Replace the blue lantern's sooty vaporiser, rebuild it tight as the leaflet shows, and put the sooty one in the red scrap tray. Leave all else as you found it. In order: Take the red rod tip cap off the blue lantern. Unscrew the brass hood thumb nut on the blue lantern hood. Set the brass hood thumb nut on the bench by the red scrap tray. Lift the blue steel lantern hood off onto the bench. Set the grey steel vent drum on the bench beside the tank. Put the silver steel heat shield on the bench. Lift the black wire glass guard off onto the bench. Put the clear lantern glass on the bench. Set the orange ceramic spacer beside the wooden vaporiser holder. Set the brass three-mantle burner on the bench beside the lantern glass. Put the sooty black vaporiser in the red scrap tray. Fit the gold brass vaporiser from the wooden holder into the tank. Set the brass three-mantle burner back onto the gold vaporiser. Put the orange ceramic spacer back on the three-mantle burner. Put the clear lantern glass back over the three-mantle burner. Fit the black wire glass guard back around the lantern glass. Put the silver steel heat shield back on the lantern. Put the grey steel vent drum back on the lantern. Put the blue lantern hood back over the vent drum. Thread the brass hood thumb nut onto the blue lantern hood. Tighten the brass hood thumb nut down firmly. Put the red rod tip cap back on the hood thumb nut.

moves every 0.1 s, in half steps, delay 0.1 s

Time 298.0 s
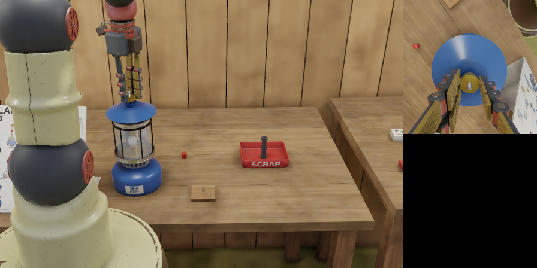C529 R450632551500600499438499421028e444508461

R503498497500604500500
R503496497500564500500
R503496497500524500500
hold
hold
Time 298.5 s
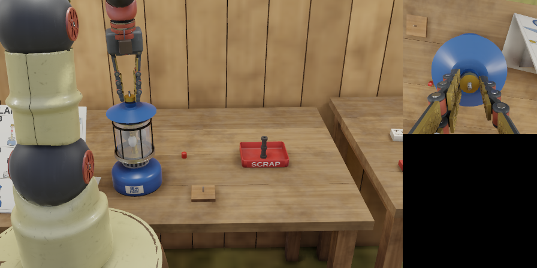C529 R450632551500600500402500480028e444507461

R503496497500498500515
R503496497500498500509
hold
hold
hold
hold
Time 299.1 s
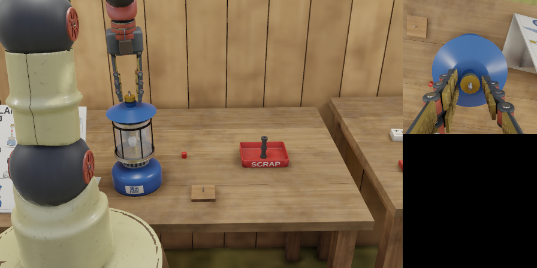C529 R450632551500600499402500480041e445507461

hold
hold
hold
R501498497
R501498497500494500500
